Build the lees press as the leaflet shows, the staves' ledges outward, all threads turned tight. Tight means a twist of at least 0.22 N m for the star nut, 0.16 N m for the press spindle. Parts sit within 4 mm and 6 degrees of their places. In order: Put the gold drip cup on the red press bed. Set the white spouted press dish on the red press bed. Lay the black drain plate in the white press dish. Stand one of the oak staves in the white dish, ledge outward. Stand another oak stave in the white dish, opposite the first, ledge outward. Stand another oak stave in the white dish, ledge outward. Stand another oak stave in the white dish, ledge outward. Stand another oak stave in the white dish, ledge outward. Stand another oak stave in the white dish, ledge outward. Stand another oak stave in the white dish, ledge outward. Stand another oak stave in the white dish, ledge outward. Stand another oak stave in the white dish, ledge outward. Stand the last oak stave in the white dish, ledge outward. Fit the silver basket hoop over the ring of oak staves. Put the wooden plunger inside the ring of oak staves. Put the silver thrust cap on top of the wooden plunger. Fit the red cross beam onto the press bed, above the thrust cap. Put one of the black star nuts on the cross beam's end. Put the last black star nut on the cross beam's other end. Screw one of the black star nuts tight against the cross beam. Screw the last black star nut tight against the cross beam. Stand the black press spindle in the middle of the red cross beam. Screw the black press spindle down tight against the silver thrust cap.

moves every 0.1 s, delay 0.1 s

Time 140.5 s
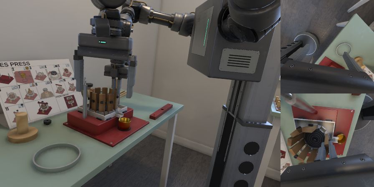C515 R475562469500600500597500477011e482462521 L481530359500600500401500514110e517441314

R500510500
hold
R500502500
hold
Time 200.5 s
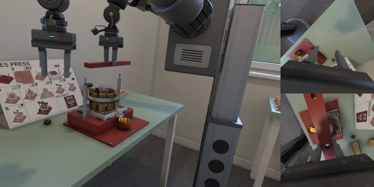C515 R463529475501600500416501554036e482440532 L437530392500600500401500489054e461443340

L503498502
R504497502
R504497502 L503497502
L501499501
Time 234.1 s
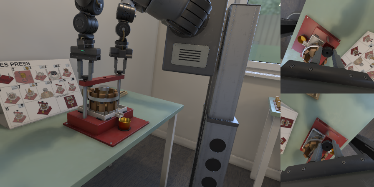C515 R475542497500600500598500517032e479440549 L445542447500600501404500527032e442440394

R500500499500561500500 L502500500500561500500e504492506
R500500499500561500500 L502500500500561500500
R500500499500561501500e499503501 L502500500500562500500
R500500499500547501500 L502500500500548500500
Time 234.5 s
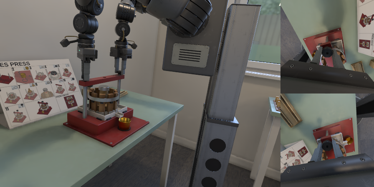C515 R475542497501600501575500434032e478441550 L445542447500600500461500592032e444437396

R500500499500523500500 L502500500500524500500
L502500501500508500500
hold
R500500499500500501500
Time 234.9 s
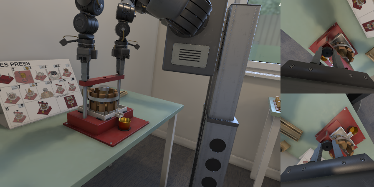C515 R475542497501600500551500414032e478442550 L445542447500600500492500600032e444436397

hold
hold
R500500499500500500510 L502500500500500500510
hold
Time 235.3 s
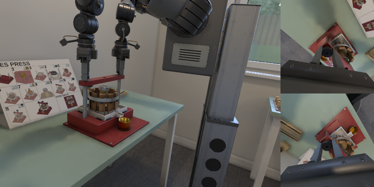C515 R475542497501600500550500413032e478442550 L445542447500600500492500600032e444436397

hold
R500500500500499501500
R500500500500486500500 L499500500500487499500
R500500500500462500500e501496499 L499500501500463500500
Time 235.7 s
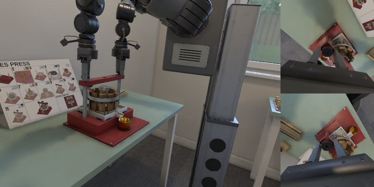C515 R475542497500600500552500415042e478442550 L445542447500600500490500599042e444436397

R500500500500446500500 L500500501500446500500
R500499500500440500500 L501500500500440500500e497505495
R500499500500439500500 L500499499500439500500
R500500500500439500500e501496498 L500499500500440501500
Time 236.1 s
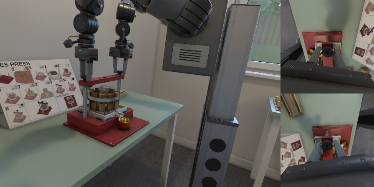C515 R475542497500600500597500476042e479441549 L445542447501600500423500564042e443438396

R500500500500439500500 L500500500500439501500
R500500500500440500500 L500500500500439500500e498504498
R500500500500440500500 L500500500500440500500
R500500500500439500500e501496497 L500500500500439500500
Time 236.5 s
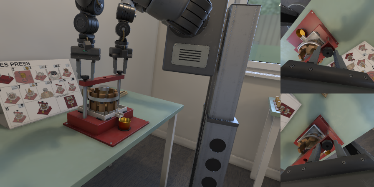C515 R475542497500600500579500561042e479440549 L445542447500600500402500480042e442441394

R500500500500439500500 L500500500500439500500
R500499500500440500500 L500500500500440500500e498505498
R501500500500440500500 L500500500500440501500
R501500501500439500500e501496498 L501500500500439501500
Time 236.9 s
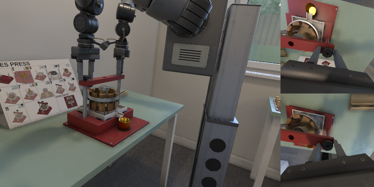C515 R475542497500600500502500600042e479439548 L445542447500600500455500411042e441443393

R500500501500439500500 L501500500500439500500
R500500500500439500500 L500500500500439500500e499503500
R500500499500439500500 L500500500500439500500
R500500500500440500500e501497498 L500500500500440500500
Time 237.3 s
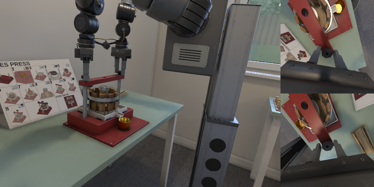C515 R475542497500600500423500564042e479438548 L445542447500600500542500409042e440445393

R500500500500439500500 L500500500500439500500
R500499500500439500500 L500500500500439500500
R500499500500439500500e501497499 L500500500500439500500e499505498
R500500500500439500500 L500500500500439500500
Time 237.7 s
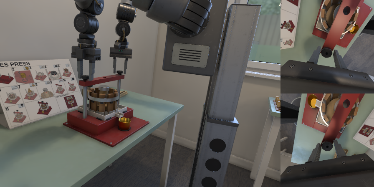C515 R475542497500600500402500480042e480437547 L445542447500600500597500476042e439448392

R501500500500439500500e501497497 L501500500500439500500
R501500500500440499500 L501500500500440500500
R500500500500452499500 L501500500500452500500e499503499
R500500500500476500500 L500500500500476500500
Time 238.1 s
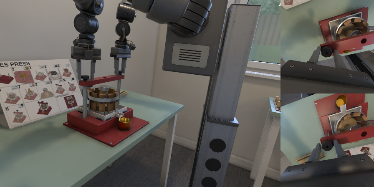C515 R475542497500600500445500416042e480435547 L445542447500600500586500551042e439451391

R500500500
hold
R500500500500500500500
L500500500500500500500
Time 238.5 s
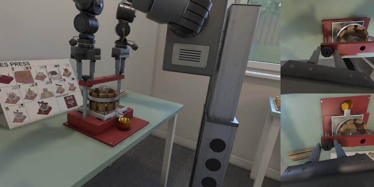C515 R475542497500600500464500407042e480435547 L445542447500600500573500568042e439451391

hold
R500500500500500500460 L500500500500500500460
R500500500500500500460 L500499500500500500460
R501500500500500500460 L500499500500500500460
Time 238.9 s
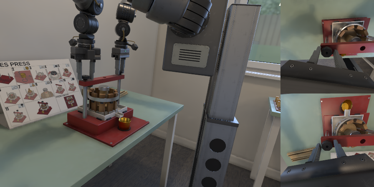C515 R475542497500600500464500407036e480436547 L445542447500600500573500568040e439451391

R500500499500500500490 L501499501500500500466
R500500499500500500490
R500500499500500500490
R500500499500514500500 L502499501501514500500
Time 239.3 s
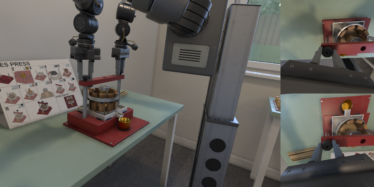C515 R475542497500600500464500407033e480435547 L445542447500600499573500568033e439451391

R500500499500537500500e500500500 L502500501501538500500
R500500499500554500500 L502500501500554499500
R500500499500561500500 L502500501500560499500e502493503
R500500499500562500500 L502500501500562500500
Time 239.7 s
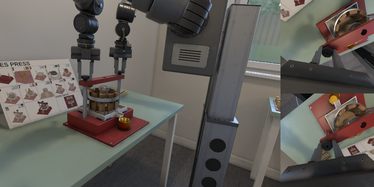C515 R475542497500600500419500441033e480436547 L445542447500600499598500518033e439450391

R500500499500561501500e499501500 L502500501500562500500
R500500499500561501500 L502500501500562499500
R500500499500561500500 L502500501500561499500e502493503
R500500499500562501500 L502500501500562500500
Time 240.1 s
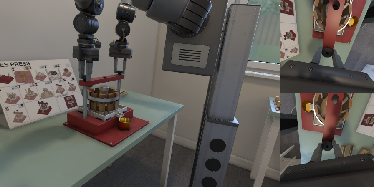C515 R475542497500600500403500526033e480437547 L444542447500600500576500435033e440447392

R500500499500562501500e499502500 L502500501500562500500
R500500499500562501500 L502500501500562500500
R500500499500561501500e500500500 L502500501500561500500
R500500499500562501500 L502500501499562500500e502493503
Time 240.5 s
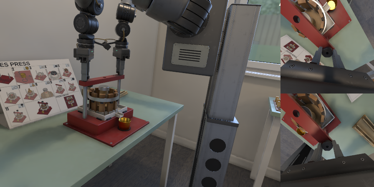C515 R475542497500600500461500592033e479438548 L444542447499600500495500400033e440445392

R500500499500561501500 L502500501499561500500
R500500500500561501500 L502500500499561500500e503492505
R500500500500561500500 L502500500500561500500
R500500500500562500500e499503500 L502500500500562500500
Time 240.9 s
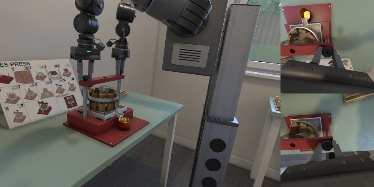C515 R475542497500600500547500588033e479439548 L444543447499600501419500441033e441442393

R500500500500561501500 L502500500499561500500
R500500500500561501500e500501500 L502500500499562500500
R500500500500562500500 L502500500499563500500e504491506
R500500499500561500500 L502500500500561500500
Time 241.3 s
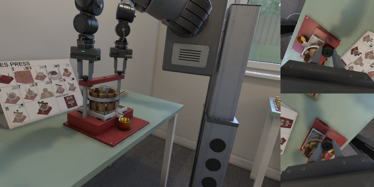C515 R475542497500600500596500528033e479440549 L445543447500600500401500516033e442440394

R500500499500560500500 L502500500500561500500
R500500499500561501500e499503501 L502500500500562500500
R500500499500561501500 L502500500500562500500
R500500499500548501500 L502500500500549500500
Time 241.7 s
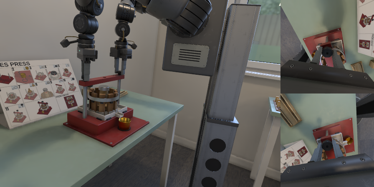C515 R475542497501600500575500434033e478441550 L445543447500600500460500592033e443438396

R500500499500524500500 L502500500500525500500e503494504
hold
hold
hold
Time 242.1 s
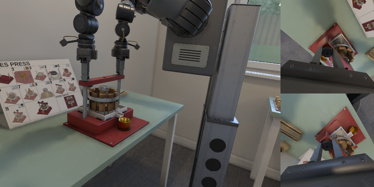C515 R475542497501600500550500413033e478443550 L445543447500600500492500600033e444436397

R500500499500499501510 L502500501500500500510
R500500499500499501509 L502500501500500499509
hold
hold
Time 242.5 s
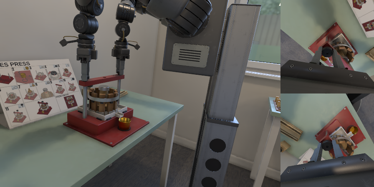C515 R475542497500600500550500414033e478442550 L445543447501600500492500600041e444436397

hold
R500500499500500500500 L499500499
hold
hold
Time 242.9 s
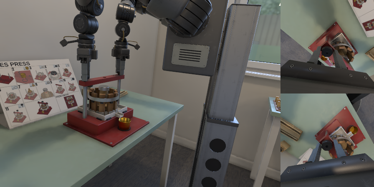C515 R475542497500600500550500414042e478443550 L445543447501600500492500600042e444436397

R501500501500486500500e501496498 L500499500500487501500
R501500501500462500500 L500499500500463501500
R500499500500446500500 L501500500500446500500
R500499499500441500500e501496498 L501501500500441499500
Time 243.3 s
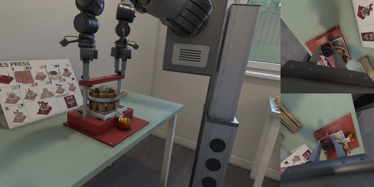C515 R475542497500600500577500437042e478442550 L445542447500600500458500591042e444436396

R500500500500439500500 L500500500500439500500
R500500500500440500500 L500500500500440500500
R500500501500439500500e500497498 L500500500500438500500e498505498
R500500500500439500500 L500500500500439500500
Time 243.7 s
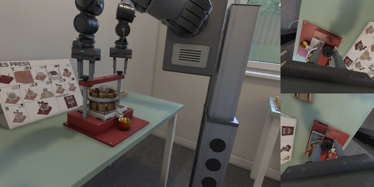C515 R475542497500600500600500509042e479441549 L445543447500600500406500535042e442440395

R500500500500438500500 L500500500500439500500
R500500500500439500500e501497498 L500500500500440500500e498505498
R500500500500439500500 L500500500500438500500
R500500500500439500500 L500500500500438500500
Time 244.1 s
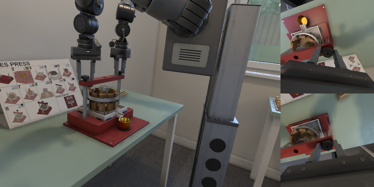C515 R475542497500600500544500590042e479440549 L445543447500600500421500439042e441442394

R500500500500440500500e501496498 L500500500500440500500e498505499
R500500500500439500500 L500500500500439500500
R500499500500439500500 L501500500500439500500
R501500500500440500500 L501500500500440500500e499504500
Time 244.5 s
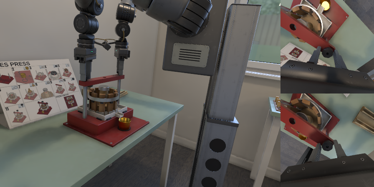C515 R475542497500600500458500591042e479438548 L445543447500600500499500400042e441445393

R500500500500439500500e501497499 L500500500500439500500
R501500500500439500500 L500499500499439500500
R500499500500439500500e502495499 L500499500500439500500
R500500500500439500500 L500500500500439500500
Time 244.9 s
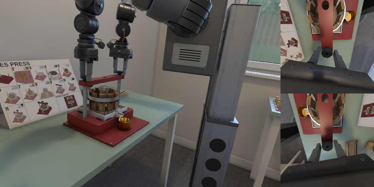C515 R475542497500600500403500524042e479437547 L445542447500600500577500436042e440447392

R500500500500440500500 L500501499500440500500
R501500500500439499500e500498499 L500500500500439500500e499504499
R500500500500439499500 L501500500500439500500
R500500500500440500500 L501500501500440500500
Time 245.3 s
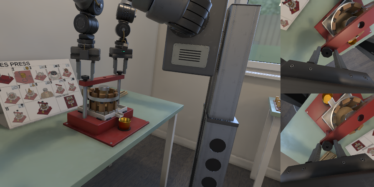C515 R475542497500600500421500439042e480436547 L445543447500600500598500521042e439449392

R500500500500452500500e501497498 L501500500500453500500
R500500500500476500500 L500500500500476500500
R500500500500494500500 L500500500
hold
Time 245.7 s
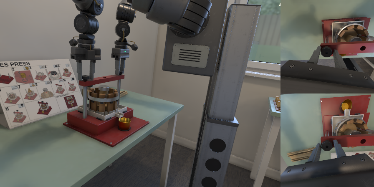C515 R475542497500600500464500407042e480435546 L445543447500600500573500568042e439452391

hold
R500500500500500500460 L500500500500500500460
R500500500500500500460 L500500500500500500460
R500500500500500500460 L500500500500500500460
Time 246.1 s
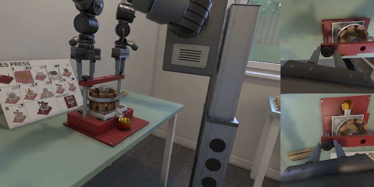C515 R475542497500600500464500407034e480435546 L445543447500600500573500568041e439452391

L501500500500500500465
hold
hold
R500500499500514500500 L502500501500514500500
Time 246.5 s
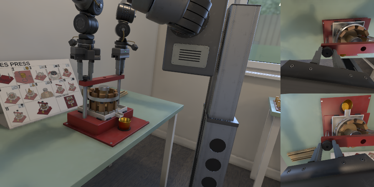C515 R475542497500600500464500407033e480435546 L445543447500600499573500569033e439452391

R500500499500538500500 L502500501500538499500e501494501
R500500499500554500500 L502500501500555499500
R500500499500560500500e499502501 L502500501500561499500
R500500499500562500500 L502500501500562499500
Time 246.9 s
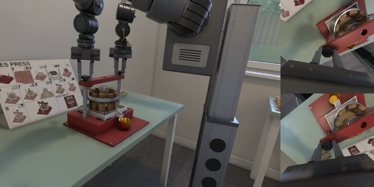C515 R475542497500600500420500441033e480436547 L445543447500600499598500518032e439450391

R500500499500562500500 L502500501500562499500e502493502
R500500499500561501500 L502500501500561499500
R500500499500561501500e499502500 L502500501500561499500
R500500499500561501500 L502500501500561500500
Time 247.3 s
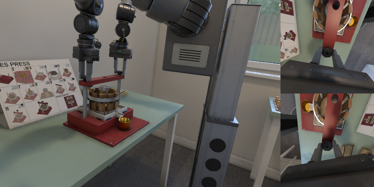C515 R475542497500600500401500516033e479438548 L444543447499600500582500443032e440448392

R500500499500561501500e500500500 L502500501500562500500e502493503
R500500499500562501500 L502500501500562500500
R500500499500562501500 L502500501499562500500
R500500499500561501500e499501499 L502500501499561500500e502493504
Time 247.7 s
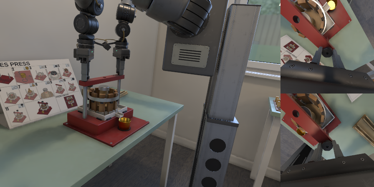C515 R475543497500600500460500592033e479438548 L444543447499600500496500400032e440445393

R500500499500562500500 L502500501499562499500
R500500499500562500500 L502500501500562499500
R500500500500562500500e499502500 L502500501500563500500e503493503
R500500500500562500500 L502500501500562500500
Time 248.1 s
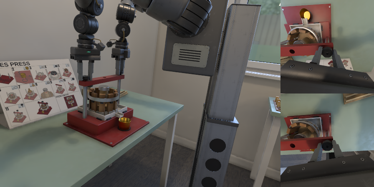C515 R475543497500600500547500588033e479440549 L444543447500600500419500441032e441443393

R500500500500561500500 L502500501500561500500
R500500500500561500500e499502499 L502500501500562500500e503493503
R500500500500561500500 L502500500500562500500
R500500499500562500500 L502500500500562500500
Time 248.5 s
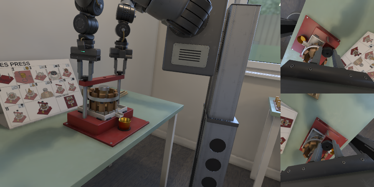C515 R475543497500600500596500529033e479440549 L444543447500600500401500515032e442440395

R500500499500561500500e499502500 L502500500500561500500
R500500499500560500500 L502500500500562500500
R500500499500560500500 L502500500500562500500e504492506
R500500499500548500500 L502500501500549500500
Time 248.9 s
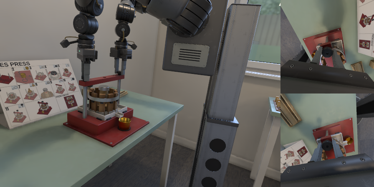C515 R475543497501600500575500434033e478441550 L445543447500600500460500592032e443438396

R500500499500524500500 L502500501500524500500
hold
hold
hold
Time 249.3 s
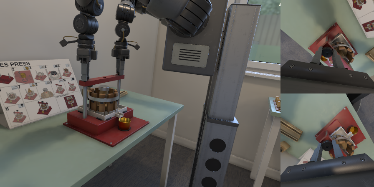C515 R475543497501600500550500413033e478442550 L445543447500600500491500600032e444436397

R500500499500500500510 L502500501500501499510
hold
hold
hold
